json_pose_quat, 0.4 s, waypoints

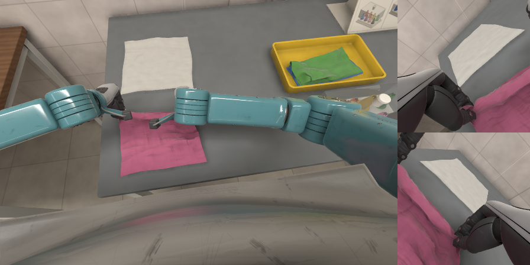R 423 -11 22, -2 0 -100, 100 -1 -2, 0, tips 17 40 125, 22 51 126, 5 49 125. L 447 180 41, 0 0 -100, -100 1 0, 0, tips 15 -29 124, 20 -44 123, 5 -41 122. Base. Head -9 66. Camera 119 -9 544, 40 -6 -91, -15 -99 0
{"right": {"position": [0.423, -0.011, 0.022], "rotation": [0.006, -0.710, -0.705, 0.005], "gripper": 0.000, "thumb": [0.017, 0.040, 0.125], "index": [0.022, 0.051, 0.126], "middle": [0.005, 0.049, 0.125]}, "left": {"position": [0.447, 0.180, 0.041], "rotation": [0.002, 0.705, -0.709, 0.001], "gripper": 0.000, "thumb": [0.015, -0.029, 0.124], "index": [0.020, -0.044, 0.123], "middle": [0.005, -0.041, 0.122]}, "base": [0.000, 0.000, 0.000], "head": [-0.150, 1.149]}

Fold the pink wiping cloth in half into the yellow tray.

{"right": {"position": [0.428, -0.009, 0.038], "rotation": [0.002, -0.710, -0.705, 0.003], "thumb": [0.018, 0.071, 0.110], "index": [0.019, 0.029, 0.115], "middle": [0.005, 0.041, 0.120]}, "left": {"thumb": [0.018, -0.055, 0.114], "index": [0.019, -0.029, 0.115], "middle": [0.005, -0.037, 0.120]}, "head": [-0.151, 1.149]}
